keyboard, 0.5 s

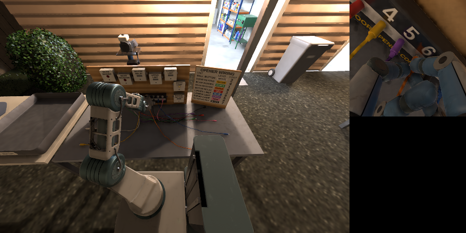R -213 631 723, -1 60 80, 100 0 1, 2, tips 0 -8 156, 18 0 157, 0 13 157, 24 0 99. Base. Head -90 48. Camera 727, 0 74 67, 100 0 0

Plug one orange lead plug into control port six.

> r1 w6 x2 index 9 0 2
